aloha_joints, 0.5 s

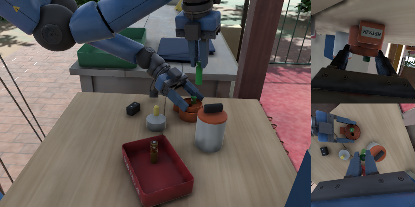R joints 1 39 80 6 -110 127, 666 -199 214, 16 10 -98, 82 -57 8, 15. L joints -20 32 38 79 -31 -92, 678 -128 53, 54 -75 -38, 81 59 0, 65. Torso joints 788. Base. Camera 466 -805 457, 12 85 -51, 99 -14 1
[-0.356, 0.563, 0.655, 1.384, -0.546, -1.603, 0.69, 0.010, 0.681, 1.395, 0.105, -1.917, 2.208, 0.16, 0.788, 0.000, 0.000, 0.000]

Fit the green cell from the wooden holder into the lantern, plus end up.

[-0.359, 0.579, 0.605, 1.396, -0.538, -1.629, 0.58, -0.098, 0.633, 1.273, 0.104, -1.724, 2.632, 0.00, 0.788, 0.000, 0.000, 0.000]
